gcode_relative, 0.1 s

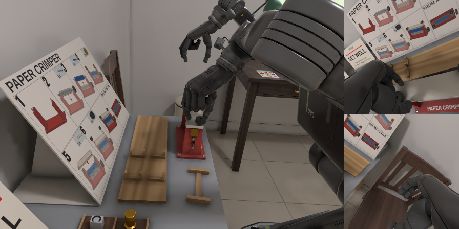R 433 -334 186, 0 1 -100, 100 1 0, 58, tips 15 10 124, 24 83 126, 6 83 125, -10 40 66, -21 39 60. L 444 7 123, 0 1 -100, -94 -35 0, 20, tips 15 -23 124, 15 -71 126, 7 -43 74, -10 -41 66, -21 -39 60. Base. Camera 522 616 423, -2 -89 -45, -100 -1 7

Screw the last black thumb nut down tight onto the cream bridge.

T1 G91 G1 X0.0 Y1.0 Z0.4 A0.0 B0.0 C0.0 S58.6
T2 G91 G1 X-8.7 Y5.1 Z0.0 A0.0 B0.0 C0.0 S19.2
